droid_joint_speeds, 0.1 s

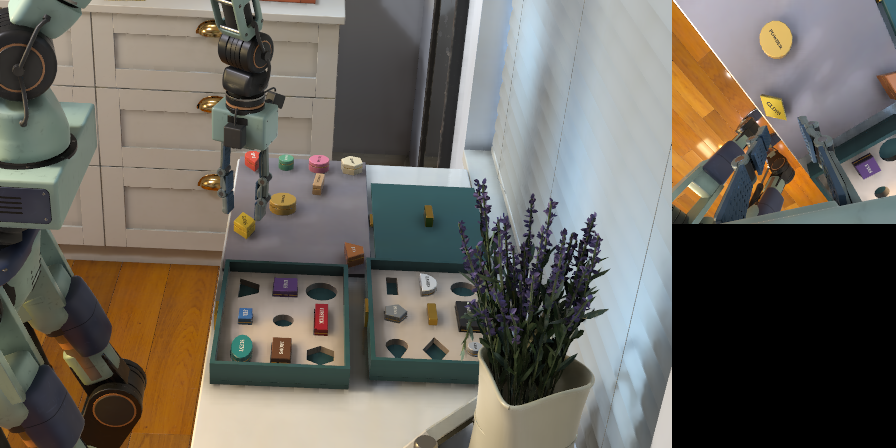R joints -17 35 14 130 -27 18 -16, 339 182 81, 0 0 -100, 95 -33 0, 46. Torso joints 392. Base. Camera 466 -1461 1015, 2 86 -51, 100 1 5

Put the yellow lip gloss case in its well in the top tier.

[-0.22, 0.12, -0.06, -0.10, 0.00, -0.03, 0.16, 0.67, 0.000, 0.000, 0.000, 0.00]
